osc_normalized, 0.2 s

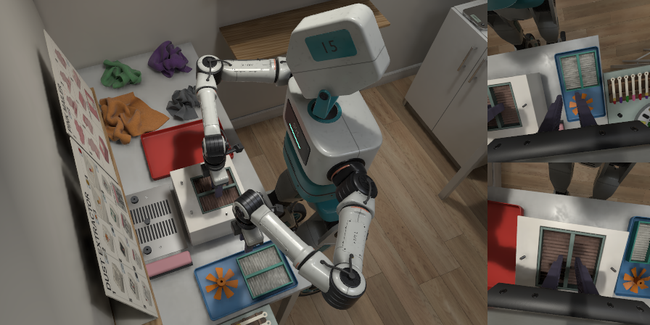R 405 1 121, -1 0 -100, -9 100 0, 30. L 366 238 174, -1 0 -100, -9 100 0, 32. Base. Camera 541 709 1386, -17 -52 -84, -96 26 3

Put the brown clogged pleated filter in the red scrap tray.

[0.001, 0.001, -0.004, 0.000, 0.000, 0.000, 1.00, 0.000, 0.000, 0.000, 0.000, 0.000, 0.000, 0.51, 0.000, 0.000, 0.000]
